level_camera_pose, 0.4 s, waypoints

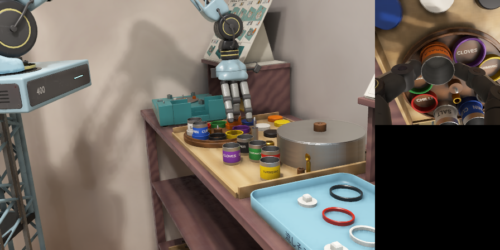R 129 324 1327, 1 100 -7, 10 -7 -99, 40, tips 0 -33 176, 30 95 176, 0 31 178, -30 108 171. Camera 402, -2 26 97, 100 7 0
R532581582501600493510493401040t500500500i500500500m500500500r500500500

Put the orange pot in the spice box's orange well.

R532582582501600493509493401038t500499500i500501500m500501500
